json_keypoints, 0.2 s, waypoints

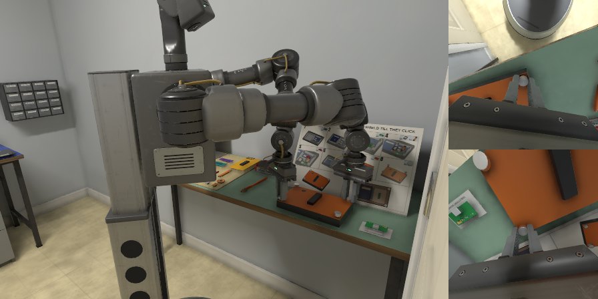R 602 -15 846, 0 0 -100, -48 88 0, 18. L 378 45 846, 0 0 -100, -20 98 0, 18. Base. Camera 83 -805 1299, 11 95 -30, 99 -13 -4
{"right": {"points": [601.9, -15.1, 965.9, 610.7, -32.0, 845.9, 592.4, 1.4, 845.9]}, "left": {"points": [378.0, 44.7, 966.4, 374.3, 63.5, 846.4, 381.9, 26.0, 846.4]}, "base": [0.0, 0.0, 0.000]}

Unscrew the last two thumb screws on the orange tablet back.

{"right": {"points": [602.0, -14.9, 965.7, 610.2, -20.8, 845.7, 593.2, -9.7, 845.7]}, "left": {"points": [378.2, 44.8, 966.3, 371.8, 52.7, 846.3, 384.7, 37.0, 846.3]}}
